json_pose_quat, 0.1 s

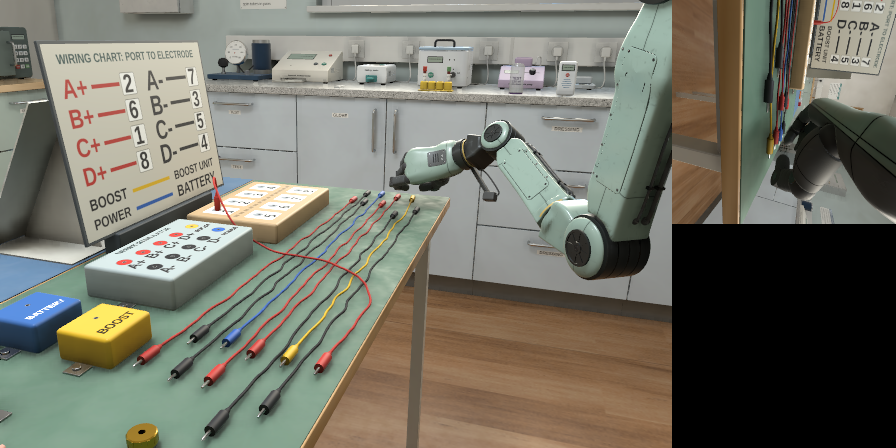R 496 -430 750, 40 -73 -56, 90 44 7, 10, tips 22 36 128, 23 77 131, 8 52 89, -13 48 80. Base. Camera 235 881 1084, 31 -90 -30, -94 -33 1
{"arm": {"position": [0.496, -0.430, 0.750], "rotation": [0.414, 0.479, 0.741, -0.224], "gripper": 0.010, "thumb": [0.022, 0.036, 0.128], "index": [0.023, 0.077, 0.131], "middle": [0.008, 0.052, 0.089], "ring": [-0.013, 0.048, 0.080]}, "base": [0.000, 0.000, 0.000]}

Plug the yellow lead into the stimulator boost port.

{"arm": {"position": [0.496, -0.428, 0.738], "rotation": [0.411, 0.497, 0.729, -0.230], "index": [0.023, 0.077, 0.130], "middle": [0.008, 0.053, 0.089], "ring": [-0.013, 0.049, 0.079]}}
